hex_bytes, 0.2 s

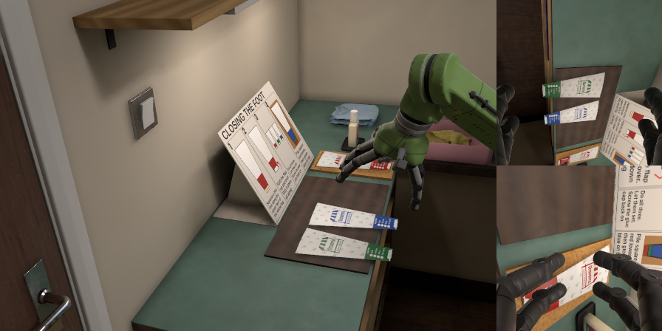R 342 693 1362, -66 71 25, -67 -70 25, 28, tips 18 -22 147, 18 22 147, -18 22 147, -18 -22 146. L 222 508 858, -24 93 28, -91 -32 27, 126, tips 19 74 147, 18 -74 146, -18 -74 146, -18 74 146. Base. Camera 1572, -3 46 89, 100 6 0

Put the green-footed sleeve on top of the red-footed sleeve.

A2B74676177680B804C79800800800800800800800800800800800800800800800800800800000800800800800800800800800800800800800800800800
